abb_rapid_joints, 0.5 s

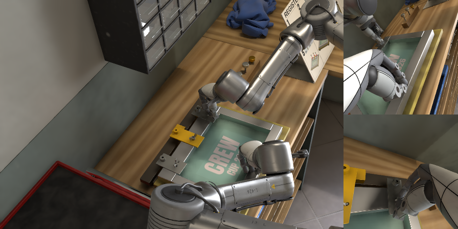R joints 74 59 -87 117 46 -87 118, 653 -243 877, 0 0 -100, 80 -59 0, 0, tips 18 40 122, 19 62 123, 7 49 68, -11 46 60. L joints 93 33 -107 135 28 -64 102, 435 -85 878, 1 -1 -100, -74 67 -1, 0, tips 18 -46 132, 24 -57 134, 7 -58 134, -11 -61 131. Torso joints 666. Base. Camera 222 631 1926, 38 -57 -73, -88 -45 -11
T_ROB_R: MoveAbsJ [73.7,59.0,-87.3,117.3,45.8,-87.2,117.6], vmax, fine, tool0;
T_ROB_R: g_MoveTo 0.0;
T_ROB_R: Set_thumb [17.9,39.7,122.1];
T_ROB_R: Set_index [18.9,62.3,123.1];
T_ROB_R: Set_middle [7.0,48.7,67.7];
T_ROB_R: Set_ring [-10.8,46.3,60.1];
T_ROB_L: MoveAbsJ [92.8,32.8,-106.9,135.4,28.1,-63.6,102.1], vmax, fine, tool0;
T_ROB_L: g_MoveTo 0.0;
T_ROB_L: Set_thumb [17.9,-45.8,132.5];
T_ROB_L: Set_index [24.0,-56.6,133.9];
T_ROB_L: Set_middle [6.6,-58.1,134.0];
T_ROB_L: Set_ring [-11.3,-61.5,131.3];
Set_torso [665.5];
Set_base [0.0,0.0,0.0];

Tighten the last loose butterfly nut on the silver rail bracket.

T_ROB_R: MoveAbsJ [74.0,51.3,-83.3,110.4,57.0,-104.0,138.9], vmax, fine, tool0;
T_ROB_R: Set_thumb [18.9,61.7,111.1];
T_ROB_R: Set_index [23.1,42.1,110.6];
T_ROB_R: Set_middle [7.0,48.3,67.9];
T_ROB_R: Set_ring [-10.8,45.8,60.3];
T_ROB_L: MoveAbsJ [91.6,32.2,-107.8,134.5,27.0,-63.7,102.1], vmax, fine, tool0;
T_ROB_L: Set_thumb [16.9,-45.9,133.3];
T_ROB_L: Set_index [24.0,-58.7,135.0];
T_ROB_L: Set_middle [6.7,-59.9,135.1];
T_ROB_L: Set_ring [-11.3,-62.2,131.3];
Set_torso [667.3];
